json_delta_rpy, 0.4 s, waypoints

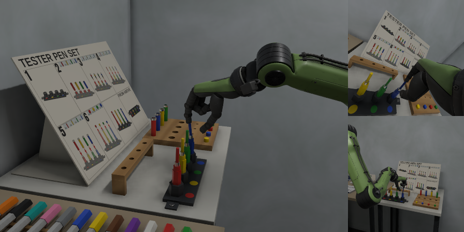R 446 -309 961, 29 -8 -95, 91 -27 30, 13, tips 15 29 124, 14 71 126, 7 43 74, -10 40 66. Camera 269 366 1208, 31 -90 -31, -94 -34 3

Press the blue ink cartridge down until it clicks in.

{"arm": {"position": {"x": -4.3, "y": -1.7, "z": -19.0}, "rotation": {"roll": 0.2, "pitch": 2.5, "yaw": -0.9}, "grip": 0.00, "thumb": {"thumb_x": 0.0, "thumb_y": -0.4, "thumb_z": 0.2}, "index": {"index_x": 3.1, "index_y": -19.8, "index_z": -3.4}, "middle": {"middle_x": -0.1, "middle_y": 0.1, "middle_z": 0.2}, "ring": {"ring_x": 0.0, "ring_y": 0.1, "ring_z": -0.5}}}
